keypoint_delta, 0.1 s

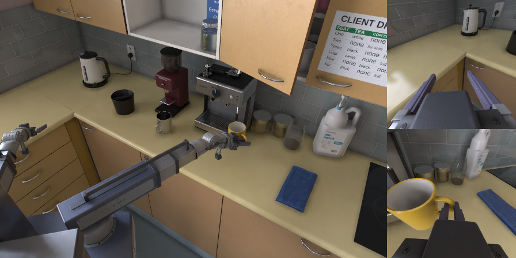R 253 867 923, 76 47 44, 50 0 -86, 11. L -814 863 1036, -18 46 87, 98 0 20, 80. Camera 1906, 0 65 76, 100 0 0

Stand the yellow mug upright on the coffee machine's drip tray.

R450500522511499484498499502 L500500500
